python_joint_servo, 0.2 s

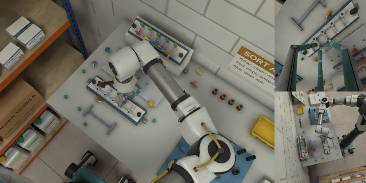R joints 74 28 -84 96 -104 90 -128, 474 -20 62, 0 0 -100, 97 25 0, 23, tips 0 -18 200, 16 9 199, -15 9 200. Torso joints 490. Base. Camera 191 -249 1006, 32 20 -92, 54 -84 0
arm.servo_j([1.290, 0.497, -1.464, 1.671, -1.821, 1.565, -2.231])
arm.gripper.move(0.023)
arm.move_thumb(0.000, -0.018, 0.200)
arm.move_index(0.016, 0.009, 0.199)
arm.move_middle(-0.015, 0.009, 0.200)
torso.move(0.490)
base.move(0.000, 0.000, 0.000)

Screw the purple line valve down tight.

arm.servo_j([1.288, 0.491, -1.465, 1.661, -1.823, 1.562, -2.234])
arm.gripper.move(0.014)
arm.move_thumb(0.000, -0.013, 0.200)
arm.move_index(0.012, 0.007, 0.199)
arm.move_middle(-0.011, 0.007, 0.200)
